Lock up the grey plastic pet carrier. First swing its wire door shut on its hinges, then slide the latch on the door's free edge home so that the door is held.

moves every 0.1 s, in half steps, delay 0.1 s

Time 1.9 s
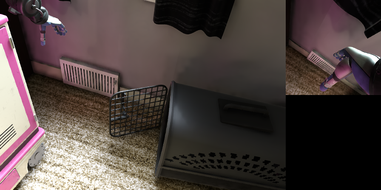C543 R424632468500600500537500593080t513490603i518589604m503590605r489590602l476588586e449491467

hold
Rt500499500i500502500
Rt500493497i500508496m500505498r500502499
Rt499487493i500511494m500512494r500508496l500504497
Rt500483489i500517489m500516490r500512493l499510493
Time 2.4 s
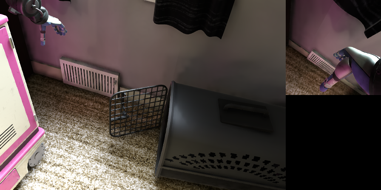C543 R424632468500600500537500593080t512488602i518590604m503591605r489590602l476588586e449491467

Rt499486489i500516488m500515488r500518488l498515486
Rm500510491r500513490l498513488
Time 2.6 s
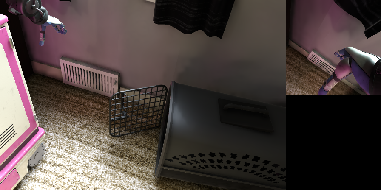C543 R424632468500600500537500593080t512477597i518598600m503600600r489597599l476591584e449491467

Ri500507493r500508493
Ri500503496
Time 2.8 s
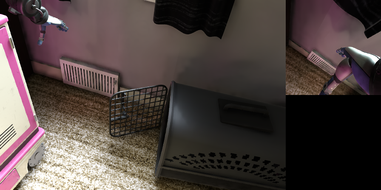C543 R424632468500600500537500593080t512470591i518607593m503608593r489608591l475600576e449491467

Rt501500499i500499500m500500501r500499500
R505502495500500498500t501504504i500494505m500495504r500495504l501498502
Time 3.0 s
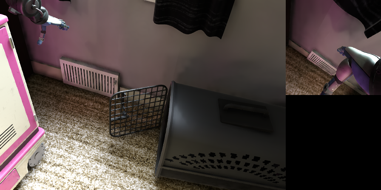C543 R424632468500600500537500593080t511469590i518610590m503610591r489610588l475603573e449491467

R513504489499500496500t501504504i500496504
R527510476496500493500t501504504i500496504m500495504r500496503
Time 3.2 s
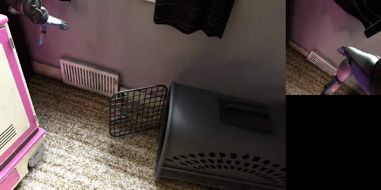C543 R425632467500600500537499593080t512470590i518608591m503609592r489608590l475602573e449491467

R542516465494498490500
R557526454493498486500t500501500i500496502m500499500r500499501
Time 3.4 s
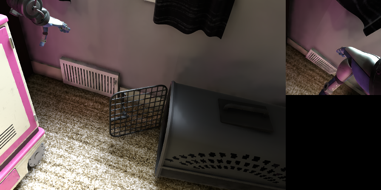C543 R427633465503600499537500593080t513473593i518605594m503606595r489605592l476599576e450492467

R567536446492498482500t500507504i500494503m500497501
R570544441491496479500t500500499i500499500m500499500
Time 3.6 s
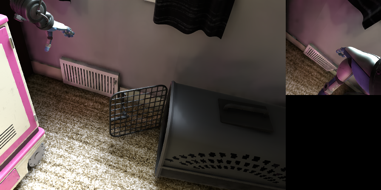C543 R434635460507600497536500593080t513474594i518604596m503604596r489605593l476599577e452494466

R574552442491496479500t500499500i500502498m500501500
R571560447491498479500t500498499i500503498m500501500
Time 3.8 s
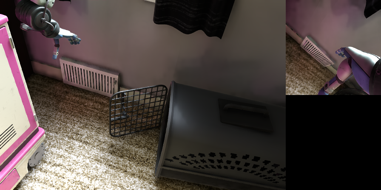C543 R442640454515599494535501594080t513477596i518600597m503603596r489605593l476599577e455500465

R570566451489498479500m500501500
R566570457489498479500
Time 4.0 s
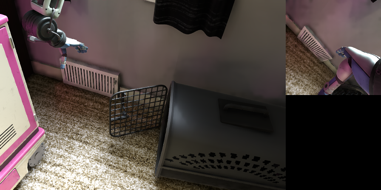C543 R450646448522597490534502594080t513475595i518603595m503604596r489605593l476600576e458507464

R565576462491498479500
R563582470491498479500
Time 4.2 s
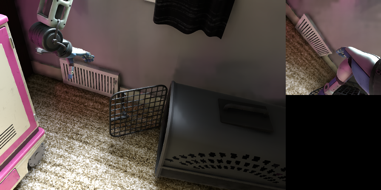C543 R458654443530594487533503594080t513475595i518603595m503604596r489605593l476600576e459516464

R562584474491498479500
R554576480490498481500e501574496
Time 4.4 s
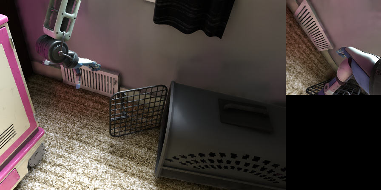C543 R465662440537591484533504594080t513475595i518603595m503604596r489605593l476600576e460526464

R547564487492498484500
R535550492495498488500
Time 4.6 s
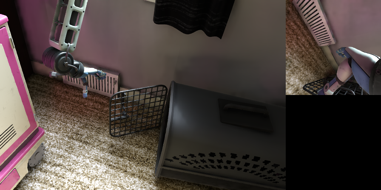C543 R471671437543588481532505595080t513475595i518603595m503604596r489605593l476600576e460535464

R521534497496498493500
R513520499497500495500
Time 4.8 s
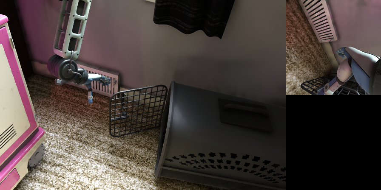C543 R476676436547586479531505595080t513475595i518603595m503604596r489604593l476600576e459541463

hold
hold
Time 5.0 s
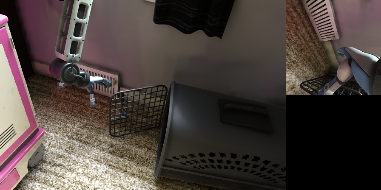C543 R477679436549584478531506595080t513475595i518603595m503604596r489604593l476600576e459543463

R500500500
R510504502
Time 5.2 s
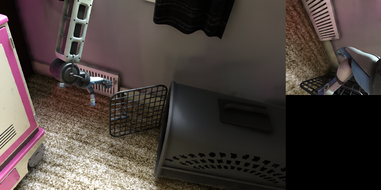C543 R478679436549584478531506595080t513475595i518603595m503604596r489605593l476600576e459543463

R521510505
R539518510
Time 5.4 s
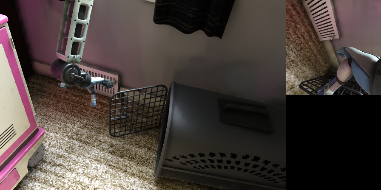C543 R479680437549584478531506595080t513475595i518603595m503604596r489605593l476600576e459544463

R551522511
R555522503
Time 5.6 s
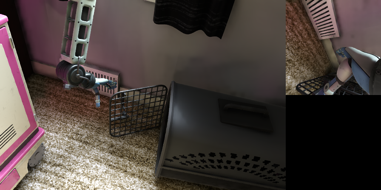C543 R484682438549584478531506595080t513475595i518603595m503604596r489605593l476600576e459544462

R555522495502498500500
R545518486
